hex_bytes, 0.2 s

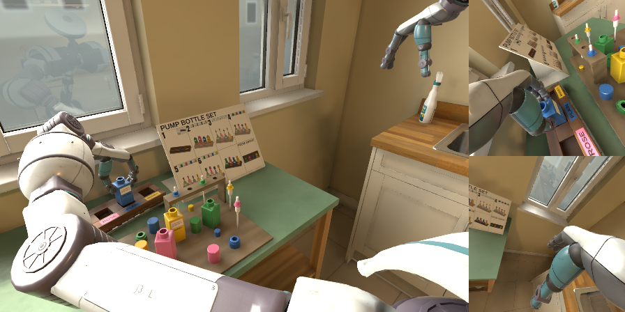R 499 136 815, 0 100 0, -24 0 97, 119, tips 21 -14 152, 30 130 154, 6 130 155. L -385 490 746, -2 100 0, -66 -1 -76, 38, tips 21 -27 153, 34 -85 155, 9 -86 154. Base. Camera 1455, -1 46 89, 100 2 0

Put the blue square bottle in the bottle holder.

8008008008008008000008008008008008008008008008007FC7FC867800800800CD6800800800800800800800800800800800800
